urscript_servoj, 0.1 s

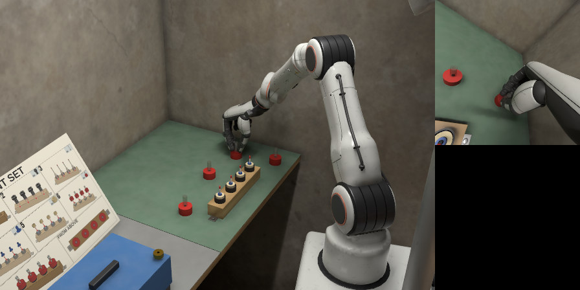R joints 60 35 94 41 31 -80, 484 -546 45, 2 -1 -100, 89 -46 2, 4, tips 21 52 177, 34 77 178, 9 78 178, -14 57 94, -30 56 85. Torso joints 568. Base. Camera 115 1012 959, 24 -84 -49, -96 -27 -1
servoj([1.0455, 0.6037, 1.6357, 0.7148, 0.5359, -1.4008])
rq_move(247)
set_thumb([0.021, 0.052, 0.177])
set_index([0.034, 0.077, 0.178])
set_middle([0.009, 0.078, 0.178])
set_ring([-0.014, 0.057, 0.094])
set_little([-0.030, 0.056, 0.085])
set_torso([0.568])
set_base([0.000, 0.000, 0.0000])

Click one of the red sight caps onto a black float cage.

servoj([1.0453, 0.6049, 1.6339, 0.7133, 0.5365, -1.3993])
rq_move(255)
set_thumb([0.021, 0.054, 0.176])
set_index([0.034, 0.076, 0.178])
set_middle([0.009, 0.077, 0.177])
set_little([-0.029, 0.056, 0.085])
